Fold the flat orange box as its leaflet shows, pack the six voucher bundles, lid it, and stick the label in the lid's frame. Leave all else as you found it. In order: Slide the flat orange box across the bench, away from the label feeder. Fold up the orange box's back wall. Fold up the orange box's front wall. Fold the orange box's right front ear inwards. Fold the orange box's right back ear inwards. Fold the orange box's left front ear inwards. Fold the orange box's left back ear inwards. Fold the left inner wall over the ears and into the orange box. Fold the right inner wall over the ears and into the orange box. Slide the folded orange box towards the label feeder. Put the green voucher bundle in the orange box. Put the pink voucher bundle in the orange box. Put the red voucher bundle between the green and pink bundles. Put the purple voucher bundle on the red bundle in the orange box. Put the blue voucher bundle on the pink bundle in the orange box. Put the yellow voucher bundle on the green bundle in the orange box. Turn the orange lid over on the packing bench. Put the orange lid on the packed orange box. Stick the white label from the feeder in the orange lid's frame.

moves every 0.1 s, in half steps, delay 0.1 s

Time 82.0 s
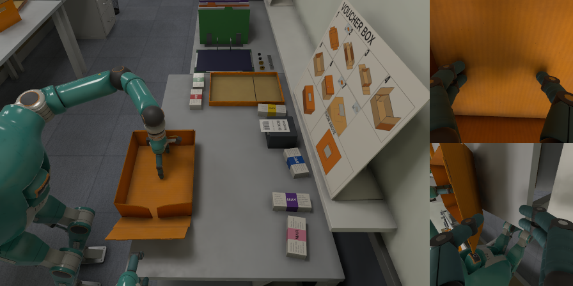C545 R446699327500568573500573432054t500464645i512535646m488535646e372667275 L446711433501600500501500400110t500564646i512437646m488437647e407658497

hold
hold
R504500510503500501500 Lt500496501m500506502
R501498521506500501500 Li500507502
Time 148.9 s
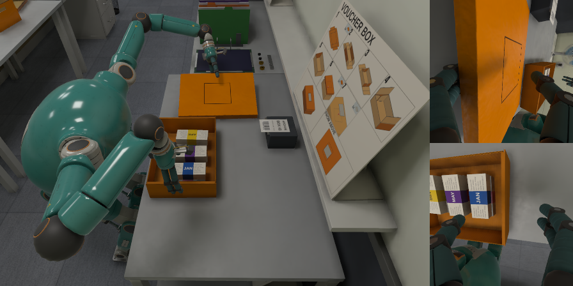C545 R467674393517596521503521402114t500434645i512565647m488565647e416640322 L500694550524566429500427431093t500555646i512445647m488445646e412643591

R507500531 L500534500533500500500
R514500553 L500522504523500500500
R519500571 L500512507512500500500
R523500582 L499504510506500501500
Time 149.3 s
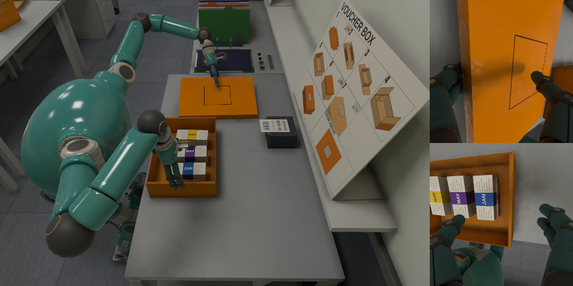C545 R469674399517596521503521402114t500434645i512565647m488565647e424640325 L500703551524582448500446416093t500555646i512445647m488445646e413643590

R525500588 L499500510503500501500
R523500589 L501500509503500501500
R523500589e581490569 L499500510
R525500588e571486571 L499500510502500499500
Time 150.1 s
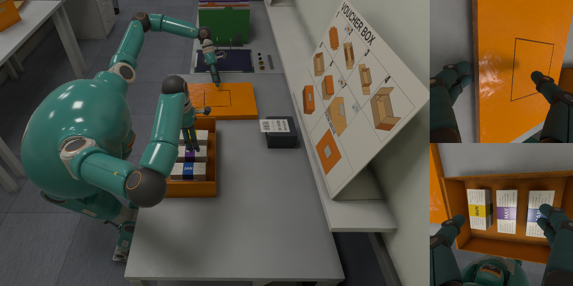C545 R480674437517596520503520402114t500434645i512565647m488565647e459637353 L500703555525584452500451413093t500555646i512445647m488445646e412642590

R526500594e542492589 L499492506504500500500
R528500601e537492597 L499486506507500500500
R528500605502500499500e530494597 L499482503507500500500
R528500605 L503480501506500501500
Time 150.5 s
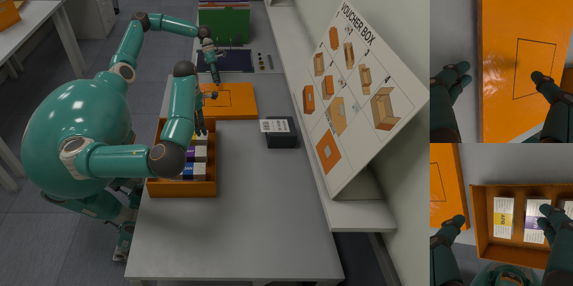C545 R486674457517597520504520402114t500434645i512565647m488565647e468635373 L500702556524586455500454411093t500555646i512445647m488445646e412642590

R529500607 L501482502507502503500
R530500608 L501484502507504507500
R531500606 L501486502506504510500
R530500604 L504490502507504512500
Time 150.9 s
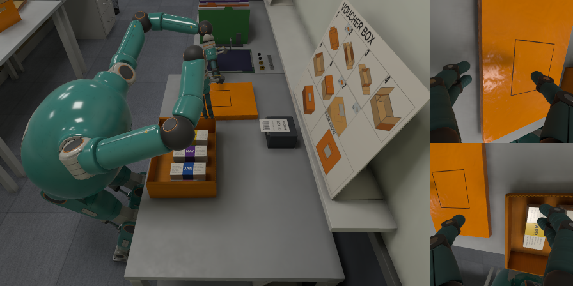C545 R492674480517597520504520402114t500434645i512565647m488565647e472634396 L500698557522589459500458409093t500555646i512445647m488445646e413643590

R529502602 L502490503507506512500
R524520591 L502490503506506513500
R519542571 L502488503507504515500e535516495
R514564545 L502490503507504515500
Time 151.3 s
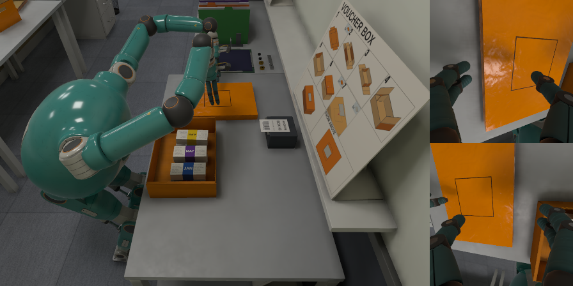C545 R497676502516597520504520402114t500434645i512565647m488565647e470636419 L500696558512592463500463407093t500555646i512445647m488445646e419648590

R507582522 L503490501506506513500
R503576508 L501494502505504511500
R500554504 L501494502503504508500
R499530503
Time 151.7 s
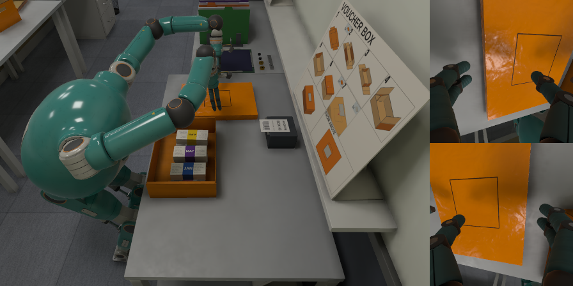C545 R499691508517596520504520402114t500434645i512565647m488565647e471644425 L500694559502594467500467406093t500555646i512445647m488445646e426650589

R498512501
hold
hold
R502508499 L501508497t500494500i500506500m500506500
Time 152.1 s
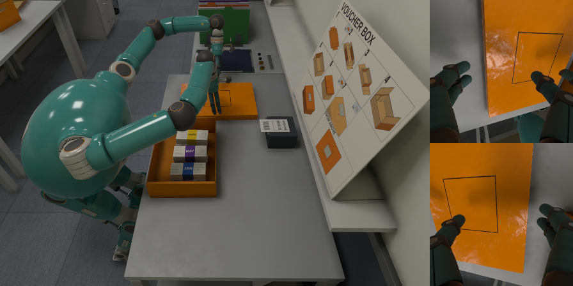C545 R499695509517596521504520402114t500434645i512565647m488565647e471646424 L500693559500595467500467405093t500555646i512445647m488445646e427651589

R501518497 L498518497500498500500t500495500i500501500m500501500
R502532496 L496534493t500491500i500506500m500507500
R503542498 L496542490t500501500i500503500m500504500
R503546501500498500500 L497544488500498500500t500500499i500505500m500505500
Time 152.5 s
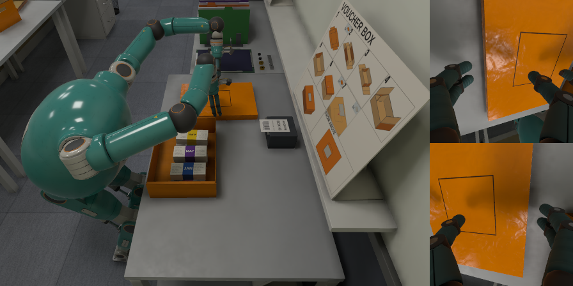C545 R499699508517596521504520402114t500434645i512565647m488565647e472648424 L500697558500595467500467405084t500550646i512448647m488448646e427651589

R500540507 L497540488t500500499i500505500m500505500
R499530513 L498528485t500497500i500505500
R499516517 L500516481t500497500
R501502516 L501504483t500499500i500501500
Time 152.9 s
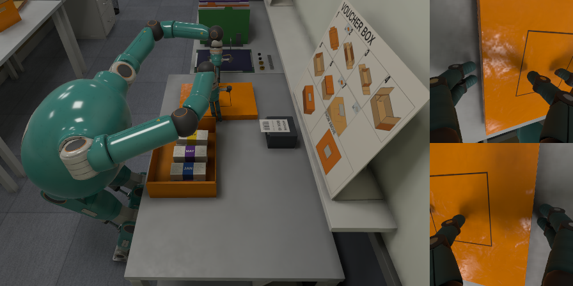C545 R500707510517596521505520402114t500434645i512565647m488565647e472652425 L499705555500595468501468405077t500549645i512454647m488455646e426652589

R501492513 L500492486t500487499i500510499m500511499
R500474507 L499472491t500498500i500501500m500501500
R498454504 L499450494t500494500i500506500m500507500
R499432498503498501500i500495501m500495501 L495424489500496500500t500504500i500499500m500499500
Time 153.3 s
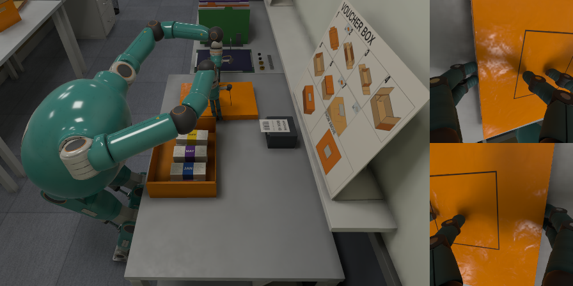C545 R500706512517596520505520402118t500434645i512569646m488569646e471652427 L499704553500595468501468405067t500541645i512457646m488457646e426652589

R500418493503494501500 L489408479500492500500t500503500
R498412478500488500500i500494501m500494501 L474406455497482499500
R495418463500480500500i500493501m500493501 L458416434497472499500
R494436445502470499500i500492502m500491502 L445440412498464501500i500505501m500506501
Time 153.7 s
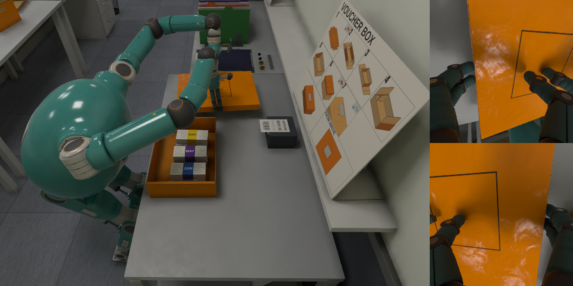C545 R500690509516596521509520402119t500434645i512569645m488570645e470644425 L497686548503595468508468406076t500544645i512451646m488451646e425649589

R494452430503462501500i500491502 L437464396498458501500i500508500m500508501
R493472422503456501500i500489503m500488503 L435482385497456499500i500511500m500511501
R488484418503452501500i500488503m500486503 L433492379497454499500i500513501m500513501
R487494416500450500500i500487503m500485504e510508414 L434496376496454500500i500514500m500515500
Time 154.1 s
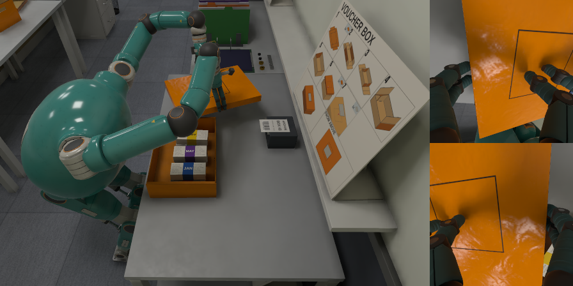C545 R499680494510596525533520408120t500434645i512570645m488571644e474641410 L484678529512595472535469412080t500545645i512448646m488448646e420644589

R487496419501450502500i500487503m500484504 L437496374496456500500i500515500m500515500e570510480
R484498422501450502500i500487503m500483504 L441498376496456500500i500516500m500516500e604508456
R483498424501450502500i500487503m500483504 L445498374497456499500i500516500m500516500e630500432
R481500425503450501500i500486503m500482504 L446498373497456499500i500516500e645488400
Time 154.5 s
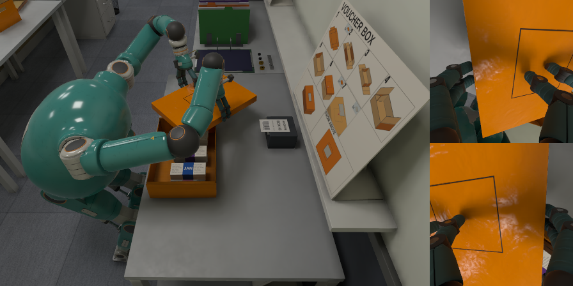C545 R498679476502597526563519425118t500434645i512568646m488569645e475643392 L470677505521595477563469428076t500545645i512452646m488452646e434646585

R479500426501450502500i500486503m500482504 L450498371497454499500m500515499e641466367
R478500427501450502500i500487503m500482504 L454498371497454499500i500515499e620448342
R474500429501450502500 L457498371499456498500e593438325
R471502431501450502500i500488503m500483503 L460502372499456498500e562436317
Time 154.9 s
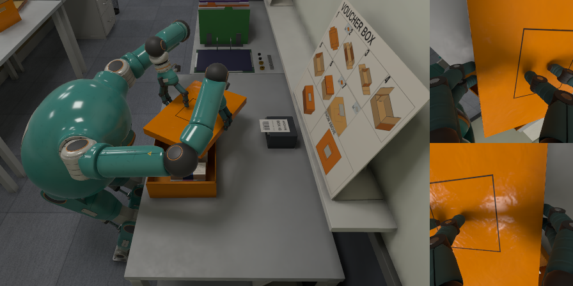C545 R495679459493597525585519451115t500434645i512565647m488566646e474647378 L459678479527595485582469453072t500545645i512455647m488456647e462639558

R469504432501452502500 L463504374498456497500
R471506438499456503500 L470506384498460497500
R471510447499460503500 L474508398498464497500
R476512458499468503500i500489502 L482510415498470497500
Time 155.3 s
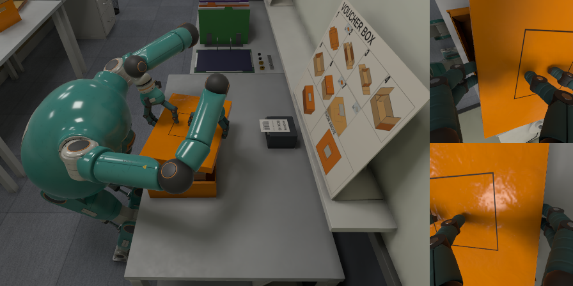C545 R490680444485597521596519482113t500434645i512564647m488564647e471650368 L450678454531595494593469479071t500545645i512457646m488457646e471627521

R479512466499474503500 L489510429498474497500m500510500
R482510476499480503500m500486502 L495508451498482497500i500511499
R485506484499486503500i500490501 L499506468499488498500
Ri500491501 L505502485i500510500m500509500
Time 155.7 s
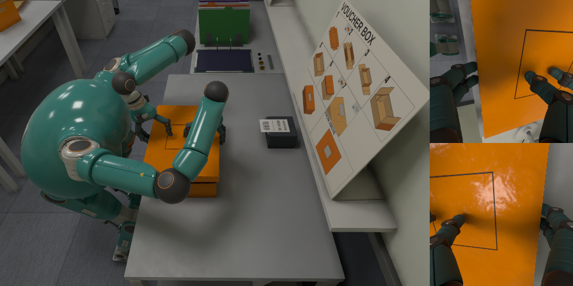C545 R487682437481597518598519500113t500434645i512563647m488563647e469653363 L445681439532595500595468497070t500545645i512458646m488458647e469624501

Rm500487502
Rm500488502 Li500509500m500508500
Ri500492501 L507500500
Ri500493501
R493504500m500489501 L508502502
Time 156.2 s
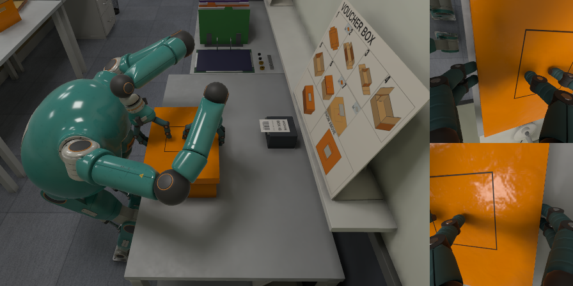C545 R487683436480596517598520503112t500434645i512563647m488563647e469653362 L445681437531595500595469499071t500545645i512457647m488457647e468624499

R492508503m500489502 L508506502i500509499m500508499
R492514503i500494502m500489502 L508512505
R494518501m500489502 L508518505m500507499
R494522501m500489502 L508522502
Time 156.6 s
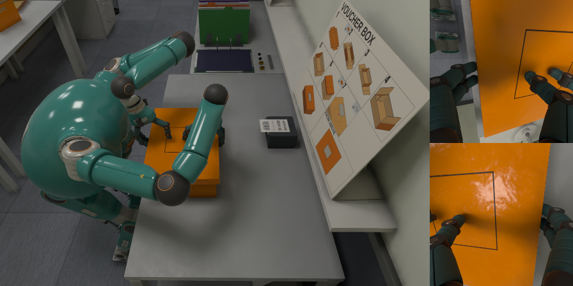C545 R487685436480596517598520503113t500434645i512564647m488564647e469654362 L445683437531595500595469499071t500545645i512457646m488457647e468624499

R494526501m500489502 L507524500i500508500
R493530500 L507528500i500508500
R493530500i500493501 L507528500m500506500
R494524499m500490502 L506524501
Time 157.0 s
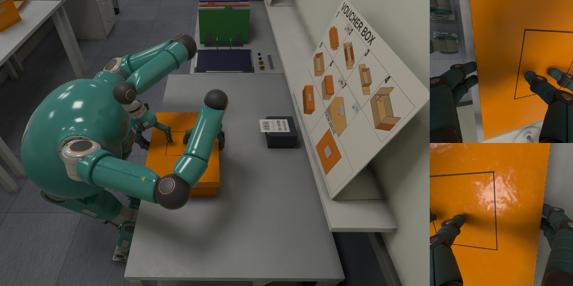C545 R487690436480596517598520503113t500434645i512564647m488564647e469657362 L445688438531595500595469499071t500545645i512456647m488457646e470627499

R494520499 L506520501i500508499
R493514500i500494501 L507514500
R494510501 L506508499
Li500507500
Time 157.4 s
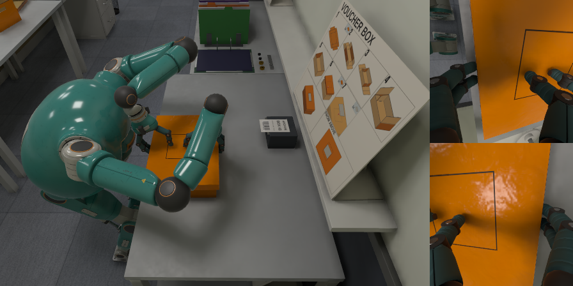C545 R487693436480596517598520503113t500434645i512564647m488564647e469659361 L445692438531595500595469499071t500545645i512457646m488457646e471629498

R494506499499500503500
Rm500491502e498494497 L507502500m500505500
Li500506501m500505501
Ri500495501
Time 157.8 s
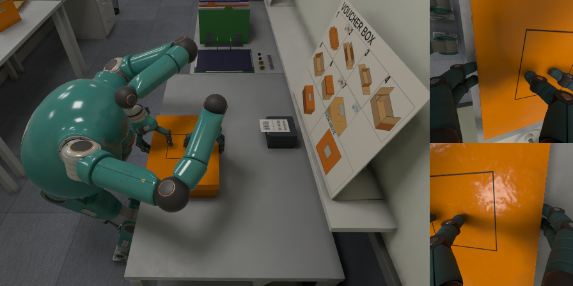C545 R487694436481597517598519503113t500434645i512564647m488564647e469658360 L445692438531595500595469499071t500545645i512457646m488457646e471629498

Lm500504501
R496504500t500505500i500497501m500495501 Li500506500
R500502500t500513500i500499500m500499500 L502500499i500505500
R505498497m500499500 L496496500m500504500
R514482489t500509500m500499500 L488480500
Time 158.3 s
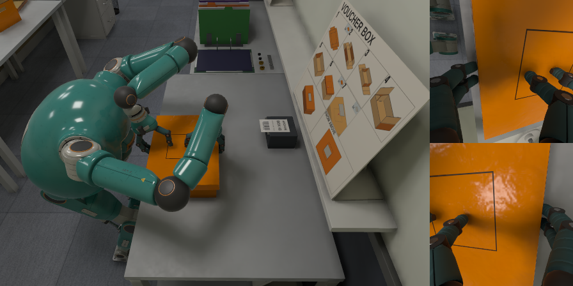C545 R487694436480596517598520503107t500441645i512565646m488565646e469658361 L444692438531595500595469499070t500545645i512458647m488458647e471629498

R519464481501500502500t500506500 L484462501i500503500
R520446476503506501500t500504500i500501500m500501500 L486448504499504498500i500497500m500498499
R519438474506514501500t500503500m500501500 L494440513500510500500i500495500m500496500
R524448490511532503500t500503500 L505452530500520500500m500496500
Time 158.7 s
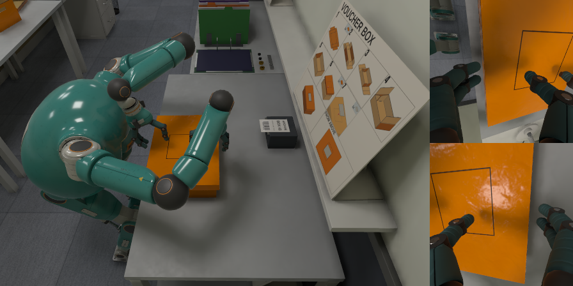C545 R491685432480596519598521500098t500449645i512564646m488564646e468655360 L442683438533595499595467497069t500545645i512460647m488459647e469625498

R531466509517550504500t500503500 L513470546501530502500
R538480523520564506500t500503500i500499500 L521488560501538502500
R542486530526572507500 L525496567501544502500
R541490536528576506500t500502500e483504473 L526498568501546502500e509534605
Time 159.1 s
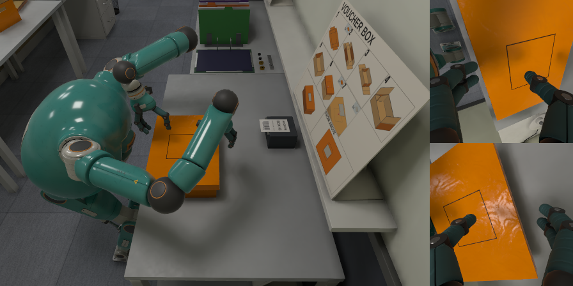C545 R498678435488592538590526466095t500452645i512564646m488565646e466653357 L445677449531595492591468475072t500545645i512456647m488456647e470625511

R541490536528576506500e483500473 L526498568503546501500
R538490535528576506500 L525498569503546501500
R538492535529578508500t500492500i500499500m500499500 L526498571501546502500
R537498536529576508500t500503501i500488502m500488502 L526498568500542500500
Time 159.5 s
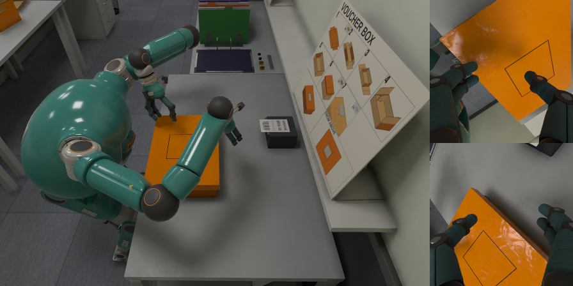C545 R507676443512582556558540429094t500453645i512564646m488565646e463654351 L450677463525595483578470445072t500545645i512456647m488456647e471634535

R536504534529576508500t500494500i500496500m500496500 L526498568500540500500
R532506532526576507500t500504500i500491500m500491500 L526496568503540501500
R530506533526576507500i500491499m500491499 L526496568503538501500
R530508536529578508500i500489500m500490500 L526496568503538501500
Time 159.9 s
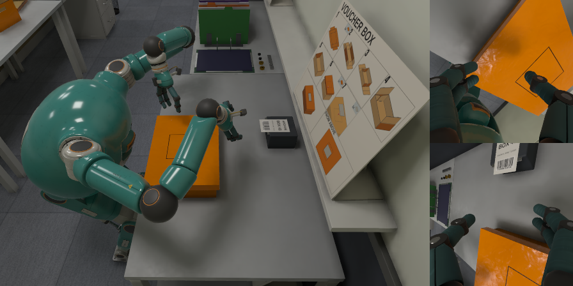C545 R515676450541571557512558419087t500451646i512555647m488556647e462654350 L456676478519596477558470424072t500545645i512456647m488456647e465645557

R531510535529578508500t500499500i500499500m500499500 L528496570500538500500
R534510535526578507500t500511500i500489500m500489500 L528496570500538500500
R534508535526578507500t500496500i500497500m500497500 L528498570503538501500
R534508535528578506500t500499500i500497500m500496500 L528498567503538501500
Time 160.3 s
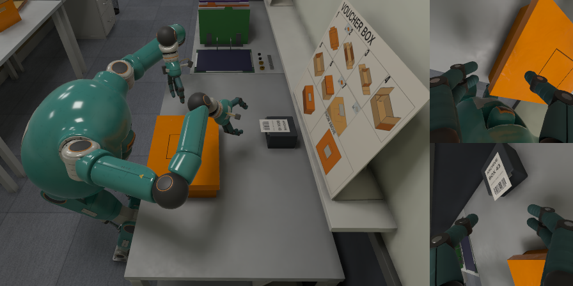C545 R523678458566564540467572439071t500457646i512545647m488546647e468654360 L461675493511596473535471411072t500545645i512456647m488456647e452652574

R536510534528578506500t500501500i500495500m500495500 L528496567500538500500e441508544
R534508535526576507500t500517498i500485499m500485499 L524496565500536500500e445502537
R530506533523570507500t500502500i500497500m500497500 L522496562502534499500
R522506524517552504500t500495500i500506500m500505500 L517498546502526499500
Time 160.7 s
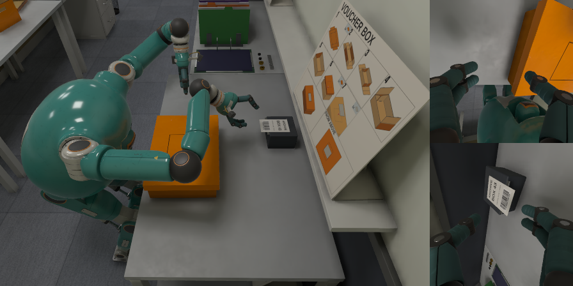C545 R530679464577562515442578476062t500460646i512539647m488539647e476656382 L466675505504596472513472405072t500545645i512456647m488456647e440655583

R517502515511534503500i500509500m500508500 L513498528502518499500
R509502506506518501500 L506500513
R503500501503506501500 L502500503500502500500
hold
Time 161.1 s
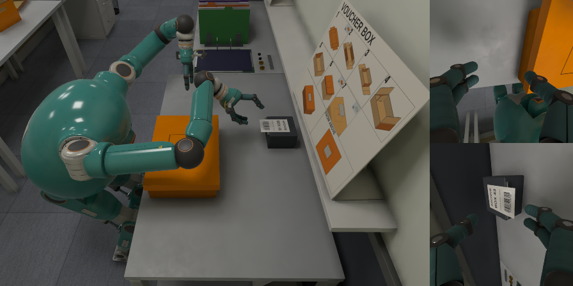C545 R533680467578563499437578501071t500455646i512543647m488543647e478656395 L469674513500596473499473404072t500545645i512456647m488456647e436655585

R500500500 L500500500
hold
hold
R500516500499500494500t500508500i500492500m500492500 Lt500491501i500508500m500508500
R503536501499500487500t500512500i500488500m500488500 Lt500488501i500512500m500512500
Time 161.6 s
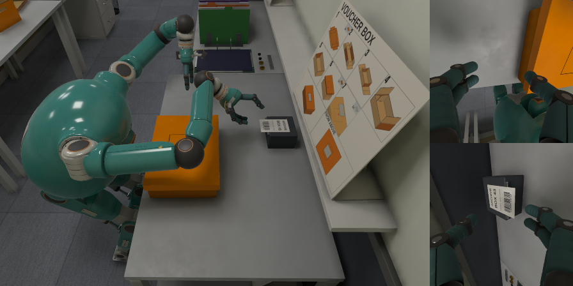C545 R533680467578563499437578501072t500455646i512544647m488544647e478656395 L469674513500596472499472404071t500545645i512457647m488456647e436655585

R508558502499500479500t500512500i500488500m500488500 Lt500488500i500512500m500512500
R515568502501500476500t500512500i500488500m500488500 Lt500488500i500512500m500512500
R523562502501500478500t500512500i500488500m500488500e501536497 Lt500487500i500512500m500513500
R527544502500500486500i500492500m500492500 Lt500487500i500512500m500513500
